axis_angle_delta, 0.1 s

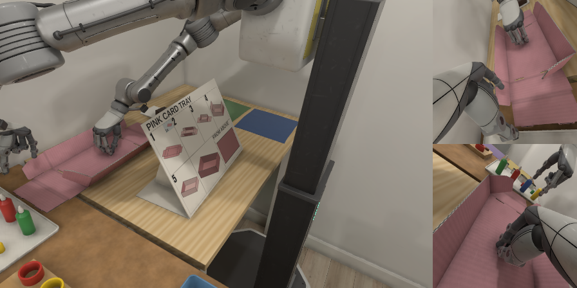R 541 217 18, 0 6 -100, 11 99 6, 0, tips 18 44 132, 25 55 135, 6 53 135, -11 55 131. L 593 481 102, -6 13 -99, -37 92 14, 57, tips 10 -1 134, 17 -101 135, 7 -47 80, -11 -44 71. Base. Camera -196 785 630, 40 -74 -54, -86 -51 7

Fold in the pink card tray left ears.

right position: -0.1 -0.2 -0.6; rotation: -0.99 0.11 -0.06 0.5; thumb: 0.0 -0.1 0.0; index: 0.0 0.0 0.0; middle: 0.0 0.1 0.0; ring: 0.0 0.1 0.0
left position: 2.0 0.1 -0.4; rotation: 0.12 0.02 0.99 8.6; gripper: 5.7; thumb: 0.0 0.0 0.0; index: 0.0 0.0 0.0; middle: 0.0 0.0 0.0; ring: 0.0 0.0 0.0
base: 0.0 0.0 0.0
